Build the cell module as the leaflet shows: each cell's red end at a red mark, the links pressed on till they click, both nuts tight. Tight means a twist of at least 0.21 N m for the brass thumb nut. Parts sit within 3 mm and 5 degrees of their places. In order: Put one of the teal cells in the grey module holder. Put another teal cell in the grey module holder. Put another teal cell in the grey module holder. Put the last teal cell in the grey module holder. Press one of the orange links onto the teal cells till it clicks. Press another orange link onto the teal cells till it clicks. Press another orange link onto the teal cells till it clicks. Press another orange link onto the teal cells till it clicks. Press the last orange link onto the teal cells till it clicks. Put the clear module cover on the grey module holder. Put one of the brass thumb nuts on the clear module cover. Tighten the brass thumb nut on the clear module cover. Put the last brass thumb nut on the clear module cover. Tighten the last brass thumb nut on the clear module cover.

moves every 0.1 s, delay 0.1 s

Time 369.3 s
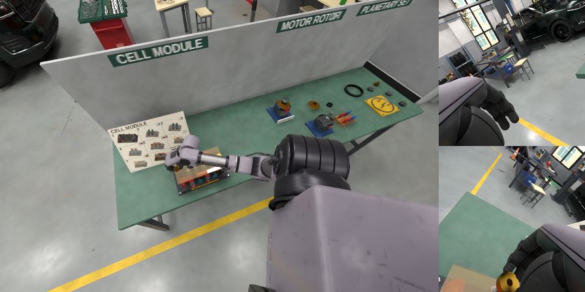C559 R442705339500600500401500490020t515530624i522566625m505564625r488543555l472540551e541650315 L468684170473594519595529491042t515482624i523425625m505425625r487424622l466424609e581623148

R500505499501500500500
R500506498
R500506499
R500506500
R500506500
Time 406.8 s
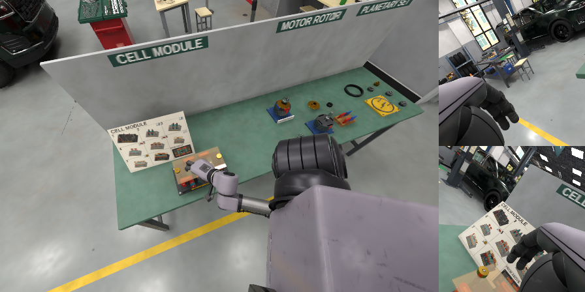C559 R470684322468593519429463560062t514508624i524585625m505586625r489540566l473538559e579646272 L468684170473594519595529491042t515482624i523425625m505425625r487424622l466424609e581623148

done
